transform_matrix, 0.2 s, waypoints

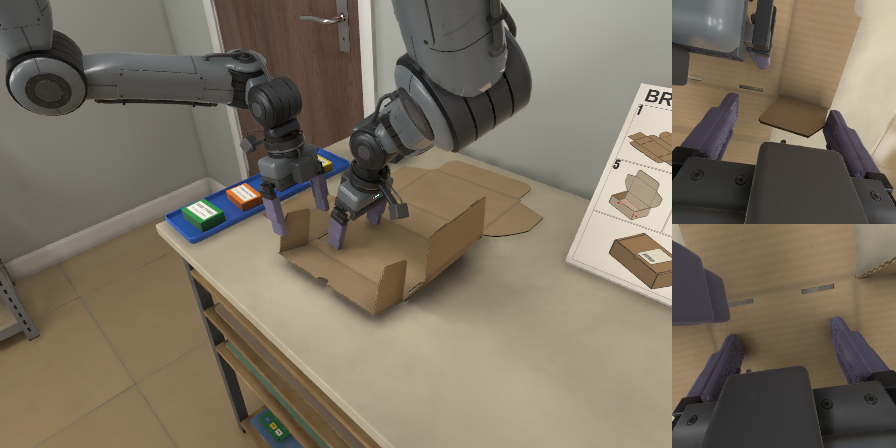R 390 70 18, 3 31 -95, 100 -9 0, 93. L 311 128 71, -2 -14 -99, -100 9 1, 91. Base. Camera -183 -434 560, 59 57 -57, 65 -76 -8
right matrix: 0.085 0.996 0.029 0.390 0.945 -0.089 0.313 0.070 0.314 0.000 -0.949 0.018; gripper: 0.093
left matrix: -0.087 -0.996 -0.025 0.311 -0.986 0.090 -0.139 0.128 0.140 0.012 -0.990 0.071; gripper: 0.091
base: 0.000 0.000 0.000

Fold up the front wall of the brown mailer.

right matrix: 0.085 0.996 0.027 0.388 0.947 -0.089 0.310 0.067 0.311 -0.001 -0.950 0.008; gripper: 0.094
left matrix: -0.086 -0.996 -0.011 0.328 -0.986 0.087 -0.140 0.126 0.140 -0.001 -0.990 0.080; gripper: 0.090
